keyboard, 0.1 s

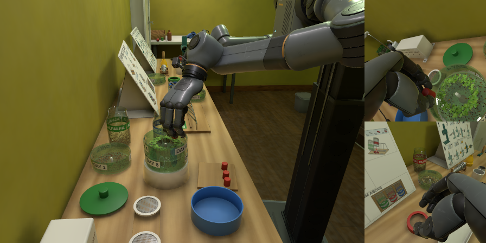R 27 312 1332, -47 84 -27, -50 -1 86, 28, tips 17 24 124, 25 69 125, 6 68 125, -15 69 121. L -16 310 604, 1 100 -7, 58 5 81, 10, tips 17 -33 123, 25 -60 125, 6 -59 124, -13 -54 121. Base. Camera 1273, 0 43 90, 100 -1 0

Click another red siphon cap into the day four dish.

R> d4 f15 s8 q2 x16 thumb 0 3 0 middle 0 -1 0 L> a7 f1 w8 x10
